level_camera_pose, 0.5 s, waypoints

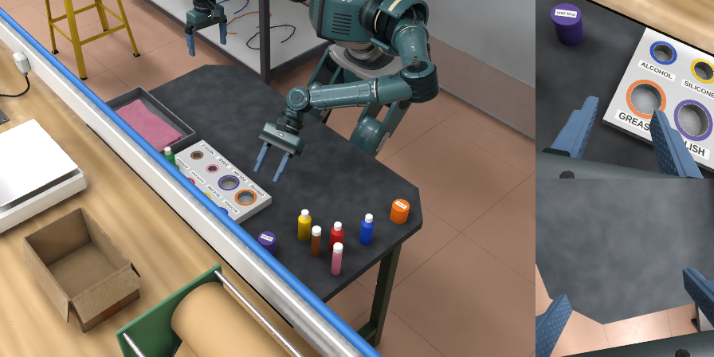R -201 1047 1641, 0 99 -12, -75 -8 -65, 110. L -15 1116 1142, -42 71 -56, -80 0 59, 52. Base. Camera 1212, -1 71 71, 100 1 0
R450762660500599488425492435110 L496779535458571444420500559052 B500500500

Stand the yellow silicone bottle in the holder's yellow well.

L522783508474571435407500537052
